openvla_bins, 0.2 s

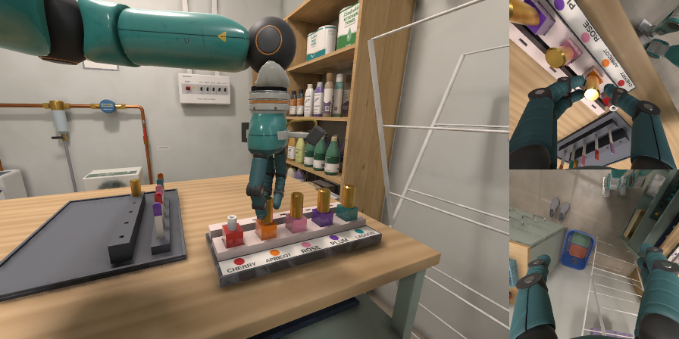R 347 -101 -160, 0 97 25, -70 -18 69, 126, tips 0 -75 146, 12 74 147, -12 74 147. L 19 57 360, -1 97 25, -37 23 -90, 28, tips 0 23 145, 12 -22 147, -12 -22 146. Base. Head 45 14. Camera 239, 0 -97 -25

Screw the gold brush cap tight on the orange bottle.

128 128 128 128 128 128 255 128 128 128 128 128 128 128 128 128 129 128 128 128 47 106 56 128 128 128 128 128 128 128 128 128 128 128 128 128 128
